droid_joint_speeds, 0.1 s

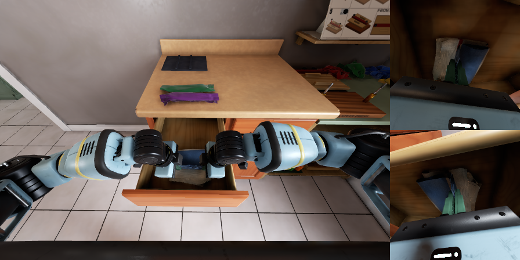R joints 104 30 -93 119 60 -74 0, 439 -39 778, 21 24 -95, -98 0 -21, 3. L joints 89 34 -75 122 55 -84 -13, 438 66 784, 21 -25 -95, 97 -6 23, 3. Torso joints 357. Base. Head 0 49. Camera 209 0 1256, 66 0 -75, 0 -100 0

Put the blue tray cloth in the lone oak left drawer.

[-0.01, 0.01, -0.01, 0.03, -0.07, 0.00, 0.03, 0.84, 0.00, 0.00, 0.00, 0.00, 0.00, 0.00, 0.00, 0.92, 0.000, 0.000, 0.000, 0.00, 0.00, 0.00]
